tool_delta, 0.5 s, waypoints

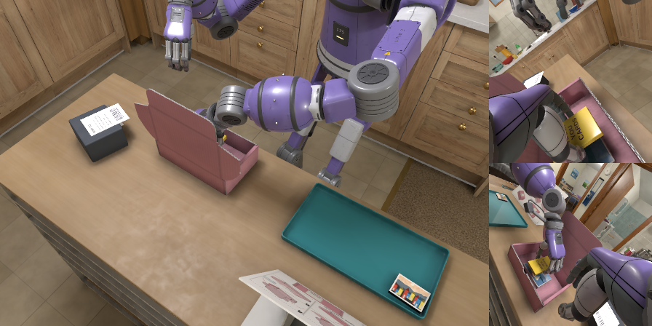R -155 652 854, -1 99 -10, -11 -10 -99, 36, tips 15 21 124, 21 73 125, 4 72 125, -13 73 121. L -98 792 700, 1 100 0, 82 -1 -58, 51, tips 15 -12 124, 21 -78 125, 4 -78 125, -13 -78 121. Base. Camera 864, 0 79 62, 100 0 0

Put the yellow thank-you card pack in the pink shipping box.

R500500500t501500499i500501500m500500500r500500500 L498500540500499500485t500481497i500510499m500506499r500502500 B500500500
